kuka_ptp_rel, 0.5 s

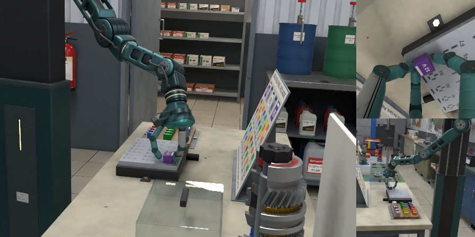R joints 111 40 38 -23 -45 -141, -146 -506 66, 3 2 -100, 74 67 3, 26, tips 0 -11 152, 38 22 151, -8 5 152. Torso joints 812. Base. Camera -1278 -896 480, 92 31 -25, 33 -94 5

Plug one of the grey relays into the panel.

PTP_REL {A1 -0.01, A2 0.06, A3 -0.14, A4 -0.03, A5 0.04, A6 0.04}
GRIP(31.1)
SET_index({index_x -7.7, index_y -4.8, index_z 1.5})
SET_middle({middle_x -0.2, middle_y 0.2, middle_z -1.0})
